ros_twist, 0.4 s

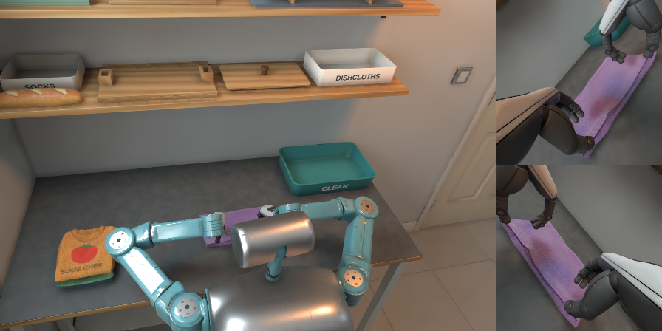R 509 -87 863, 8 0 -100, 97 24 8, 35, tips 15 22 124, 21 72 125, 4 73 125. L 506 96 863, 8 0 -100, -97 24 -8, 38, tips 15 -20 124, 21 -73 125, 4 -73 126. Base. Camera -370 258 1950, 74 -21 -64, -22 -97 7

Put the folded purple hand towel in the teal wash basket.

right_twist: {linear: {x: -0.002, y: 0.005, z: -0.062}, angular: {x: 0.01, y: -0.12, z: 0.00}}
right_gripper: {position: 0.038}
right_thumb: {thumb_x: 0.000, thumb_y: 0.000, thumb_z: 0.000}
right_index: {index_x: 0.000, index_y: 0.000, index_z: 0.000}
right_middle: {middle_x: 0.000, middle_y: 0.000, middle_z: 0.000}
left_twist: {linear: {x: -0.003, y: -0.004, z: -0.061}, angular: {x: 0.00, y: -0.12, z: 0.00}}
left_gripper: {position: 0.038}
left_thumb: {thumb_x: 0.000, thumb_y: 0.000, thumb_z: 0.000}
left_index: {index_x: 0.000, index_y: 0.000, index_z: 0.000}
left_middle: {middle_x: 0.000, middle_y: 0.000, middle_z: 0.000}
cmd_vel: {linear: {x: 0.000, y: 0.000}, angular: {z: 0.000}}
